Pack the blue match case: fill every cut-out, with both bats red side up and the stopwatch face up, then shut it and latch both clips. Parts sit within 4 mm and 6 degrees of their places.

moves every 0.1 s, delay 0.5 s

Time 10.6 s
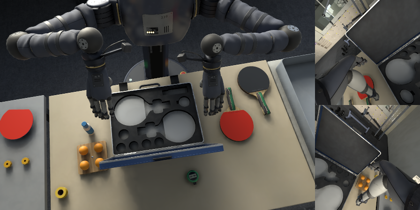C567 R455707340500600500512500401096t515488623i521606624m504606625r487607622l472604602e380689383 L541731351500600500488500599096t515512623i521394624m504394625r487393622l472396602e614701398

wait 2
Ri501500500r500489501l500498501
Ri502500500m501500500r500458494l502476507
Ri502500500m502500500r502437467l506446496
Rm502500500r503449447l507439468
Rr502476456l505461455
Rr501496479l501489465
Rl500501483
Rt500501500i501498501m500499500r500501495
R496503492t500509501i501488501m500491500r500501496l501500497
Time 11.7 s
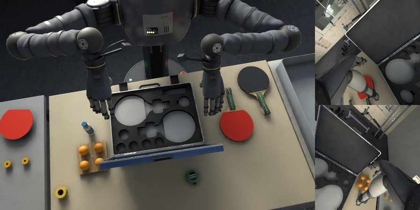C567 R455707340500600500512500401096t515488623i523605624m505606625r488563614l474577609e380689383 L541731351500600500488500599096t515512623i521394624m504394625r487393622l472396602e614701398

R490507480t500511501i500486501m500488500
R482512465501500499500t500515501i500488500m500488500
R476516452t500512500i500490499m500488500
R472519445500499499500t500511500i500496500m500488500
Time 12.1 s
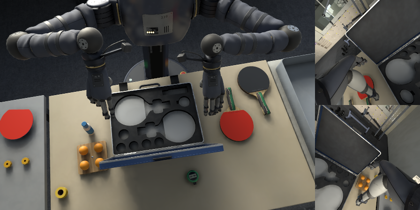C567 R455707340500600500512500401096t515488623i523606624m506606625r490539570l478539563e380689383 L541731351500600500488500599096t515512623i521394624m504394625r487393622l472396602e614701398

R471520442500499499500i500495500m500495500
R471520442t500504500i500496500m500495500e505507493
R471520442500500499500t500507500i500495500r500500499l500500499
R471519441500500499500t500501500i500499500m500499500
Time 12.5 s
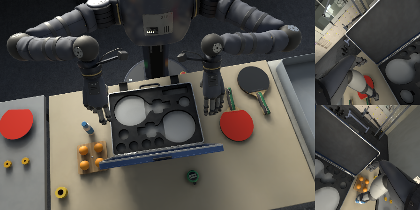C567 R452709332500600500512500401079t515499624i524591626m506595625r490540566l479539560e378692383 L541731351500600500488500599096t515512623i521394624m504394625r487393622l472396602e614701398

R471520441t500508500i500496500m500496500r500500499l500500499
R469522444500499500500t500498500i500501500m501500500r500500501l500500501
R467527449i500501500l500500501
R464535458i500502500m500501500
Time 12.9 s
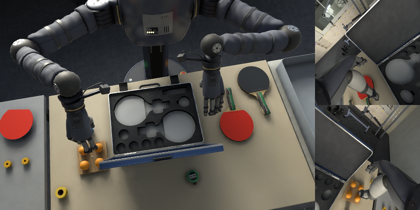C567 R439718308501600502513502401060t515510624i524584625m506585625r490540566l479539560e379697381 L540731351500600500488500599096t515512623i521394624m504394625r487393622l472396602e614701398

R461543469498500500500
R459549482497500501500t500499500r500500499
R459552493e492521505
R462550499497499501500e489519507
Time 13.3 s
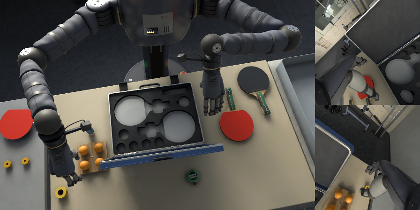C567 R426726283502600504514503401051t515515624i524581625m506582625r490540566l479539559e386700374 L541731351500600500488500599096t515512623i521394624m504394625r487393622l472396602e614701398

R468546501
R478540501499500501500
R489532500
R497520500499500501500
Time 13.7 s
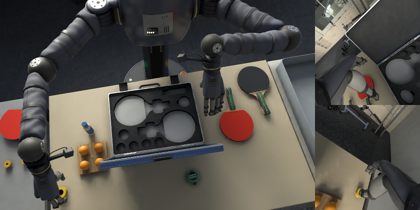C567 R410744269502600503515503401056t515511624i524583625m506583625r490540567l479539560e392708369 L541731351500600500488500599096t515512623i521394624m504394625r487393622l472396602e614701398

hold
hold
hold
R500500500
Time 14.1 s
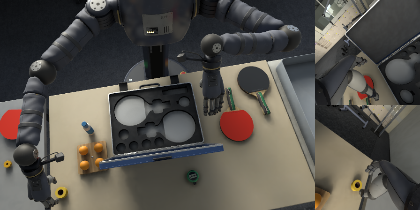C567 R396764269501600501515501401057t515511624i524583625m506583625r490540566l479539560e389716372 L540731351500600500488500599096t515512623i521394624m504394625r487393622l472396602e614701398

hold
hold
R500502500
R500511500
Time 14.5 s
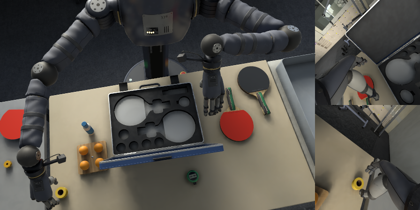C567 R396769269500600500515500401057t515511624i524583625m506583625r490540566l479539560e389718372 L541731351500600500488500599096t515512623i521394624m504394625r487393622l472396602e614701398

R501521501
R501522500
R500519500
R500515500
R500513501
R500508500
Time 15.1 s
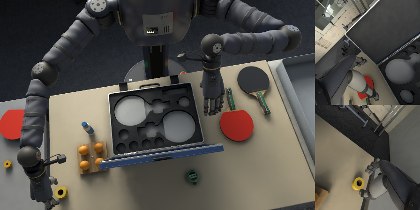C567 R395771269500600500515500401057t515511624i524583625m506583625r490540566l479539560e389719372 L541731351500600500488500599096t515512623i521394624m504394625r487393622l472396602e614701397

R500503500
hold
hold
Rt500504500i500496500m500496500
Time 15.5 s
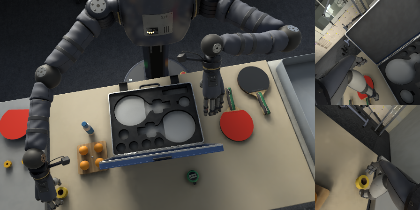C567 R396780269500600500515500401057t515511624i524583625m506583625r490540566l479539560e390723372 L540731351500600500488500599096t515512623i521394624m504394625r487393622l472396602e614701397

Rt500505500i500495500m500495500
Rt500505500i500495500m500495500
Rt500504500i500495500m500495500
Rt500504500i500495500m500495500
Rt500504500i500495500m500495500
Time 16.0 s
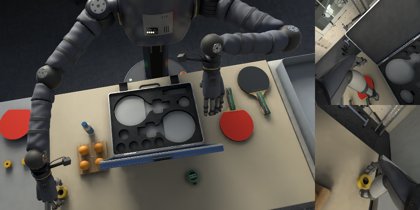C567 R396782269500600500515500401057t515511624i524583625m506583625r490540566l479539560e391724372 L541731351500600500488500599096t515512623i521394624m504394625r487393622l472396602e614701397

Rt500504500i500495500m500495500
Rt500504500i500495500m500495500
Rt500499500i500495500m500500499
Rt500503499i500499499m500499499l500500499
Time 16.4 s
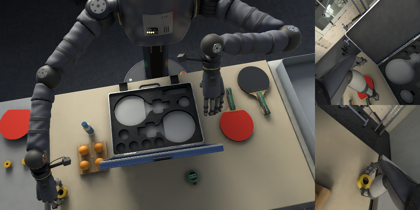C567 R396782269500600500515500401046t515516624i524577625m506577625r490540566l479539560e391724372 L540731351500600500488500599096t515512623i521394624m504394625r487393622l472396602e614701397

Rt500509499i499498500m500497499r500500498l500500498
Rt501513498i499497499m500495499r500500497l501500497
R500497500t501509499i499497499m500496499r500500497
R501485501i500495499m500495499r500500497l501501497
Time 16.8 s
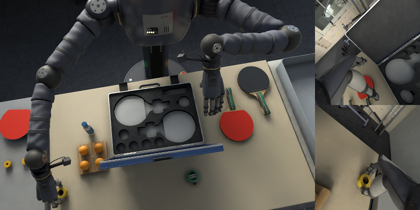C567 R396782269500600500515500401038t515519625i524571626m506572626r490540566l479539560e391724372 L541731351500600500488500599096t515512623i521394624m504394625r487393622l472396602e614701397

R502472504500498500500r500500497
R508467517500491501500t500509499r500500497l500500498e478484515
R516469533499483501500r500500497l500500498
R523478548498474501500t501510498i499495499m500495498l500500498
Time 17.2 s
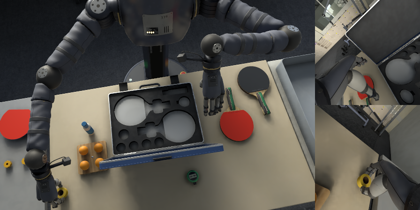C567 R396782269500600500515500401036t515520624i524572626m506572625r490540564l479539558e391724372 L540731351500600500488500599096t515512623i521394624m504394625r487393622l472396602e614701397

R528486558498469501500t501511498i499494499m500494498r500501497l500501498
R530490562499467501500t501512498l500501498
R532490562499466501500l500501498
R536491560498465501500r499501499
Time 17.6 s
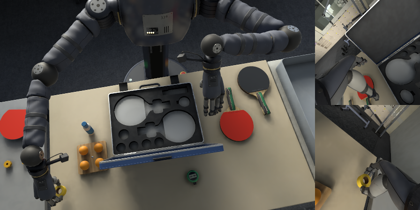C567 R397772272499600500521500402036t515520624i524571625m506571625r490540561l479540555e386720375 L541731351500600500488500599096t515512623i521394624m504394625r487393622l472396602e614701398

R541493556498464501500l500501499e489495518
R548496548499463501500e497498505
R555497540499463501500r500502499e505502491
R563500531499464501500e514506477
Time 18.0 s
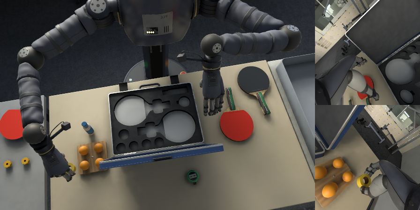C567 R408765295498600496558498419036t515520624i524571625m506571625r490541557l478541552e371718391 L540731351500600500488500599096t515512623i521394624m504394625r487393622l472396602e614701398

R564503523499466501500
R556507517499471501500
R543512513499478501500
R526518508499487500500
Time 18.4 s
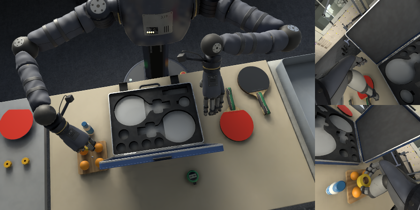C567 R425762318498600491591498459035t515520625i524571625m506571625r490541557l478542551e366716399 L540731351500600500488500599096t515512623i521394624m504394625r487393622l472396602e614701398

R512520504500494499500
R503514501
hold
hold
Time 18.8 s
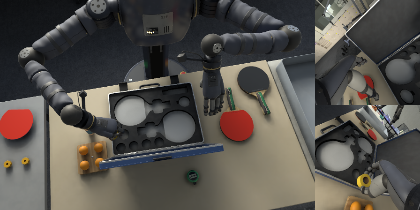C567 R451763328501599488600500506035t515520624i524571625m506571625r490543556l478542551e374720387 L541731351500600500488500599096t515512623i521394624m504394625r487393622l472396602e614701397

hold
hold
hold
R499505502494500500500
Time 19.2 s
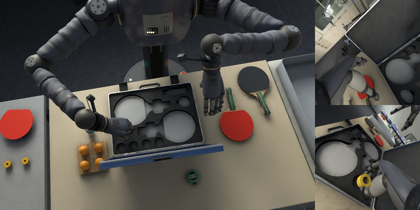C567 R458770330502599488598500519035t515520625i524571625m506571625r490543556l478542551e378724383 L540731351500600500488500599096t515512623i521394624m504394625r487393622l472396602e614701397

R499510504489500499500
R499510505490500499500
R499506504494500499500
R500504503
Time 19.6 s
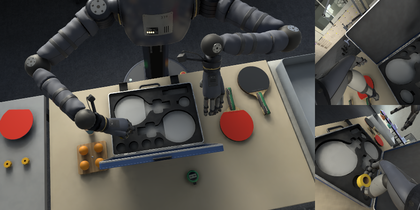C567 R458770330503599488598500519035t515520625i524571625m506571625r490543556l478542551e378724384 L541731351500600500488500599096t515512623i521394624m504394625r487393622l472396602e614701397

R500503503
R500502504502500500500
R499501503504500501500
R500501500508500502500
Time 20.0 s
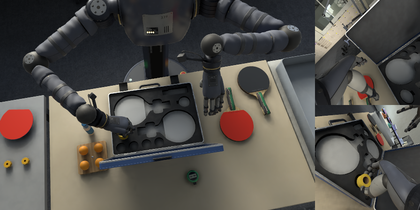C567 R458773331503597476598501519035t515520625i524571625m506571625r490543556l478542551e375724387 L540731351500600500488500599096t515512623i521394624m504394625r487393622l472396602e614701398

R501502497512500502500e511498486
R501503495513500502500
R501504495511500502500
R501504496508500502500
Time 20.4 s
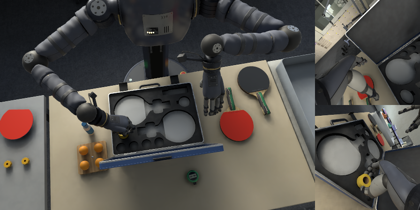C567 R457775333504597477598501519035t515520625i524571625m506571625r490543556l478542551e374725389 L541731351500600500488500599096t515512623i521394624m504394625r487393622l472396602e614701398

R500504497504500501500
hold
hold
hold
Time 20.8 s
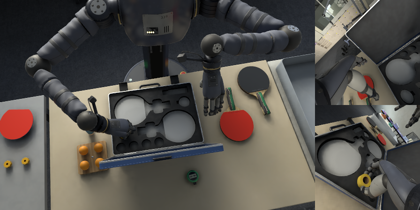C567 R457776332501600493598501519035t515520625i524571625m506571625r490543556l478542551e378724384 L541731351500600500488500599096t515512623i521394624m504394625r487393622l472396602e614701397

Rt501506499i499497499m500497499
R500499500t500499500i500499500m500499500
Rt500498500i500502500m500502500
Rt500498500i500503500m500503500
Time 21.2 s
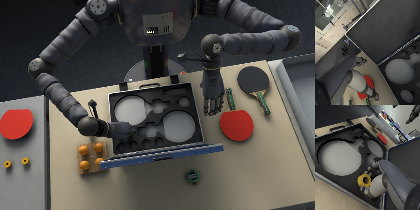C567 R458777331500600498598501519035t515520625i524571625m506571625r490543556l478542551e381726381 L540731351500600500488500599096t515512623i521394624m504394625r487393622l472396602e614701398

Rt500497500i500504500m500504500
Rt500494500i500508500m500507500r500499502l500499501
Rt500495500m500506500r500497503l500500503
Rt500497500m500505500r500498506l500499503
Rm500502500r500499504l501498506
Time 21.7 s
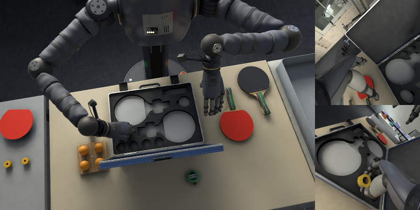C567 R458777331500600498598501519039t515518625i524572625m506572625r490543556l478542551e381725381 L541731351500600500488500599096t515512623i521394624m504394625r487393622l472396602e614701398

hold
R500499500t500501500r500500502l500500503
R500498500t500501500r500500502l500500502
R500491500r500500502
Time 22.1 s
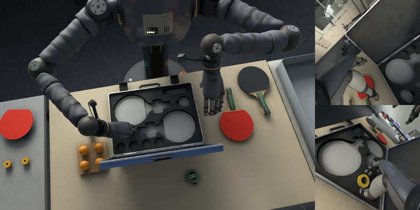C567 R458777331500600498598501519051t515513625i524580625m506579625r490541558l478541553e381725381 L541731351500600500488500599096t515512623i521394624m504394625r487393622l472396602e614701398

R500480500500501500500r500500502
R493474498500507500500r500500502
R483477495501518500500r500500502l501500501
R473484490501528500500
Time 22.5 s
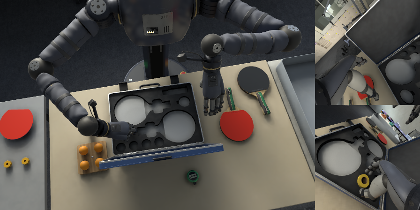C567 R458777331500600498598501519052t515513625i524580625m506580625r490540562l478540558e381725381 L541731351500600500488500599096t515512623i521394624m504394625r487393622l472396602e614701398

R467493486500535500500
R465497483500538499500
R466495480500539499500
R469491478500537500500e489488515
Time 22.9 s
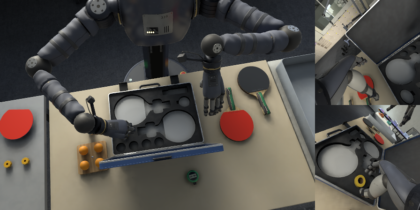C567 R456769330499600498599501511052t515513625i524580625m506580625r490540565l478540559e379723382 L541731351500600500488500599096t515512623i521394624m504394625r487393622l472396602e614701398

R473492479500535500500
R479500484500527500500
R488512491500516500500
R495516496500507500500
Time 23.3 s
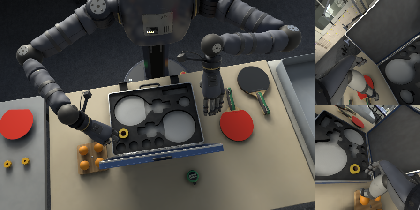C567 R442765324500600500592500460052t515513625i524580625m506580625r490540566l479539560e370719392 L540731351500600500488500599096t515512623i521394624m504394625r487393622l472396602e614701398

hold
R500502500
R500500501500500500500
R500500501
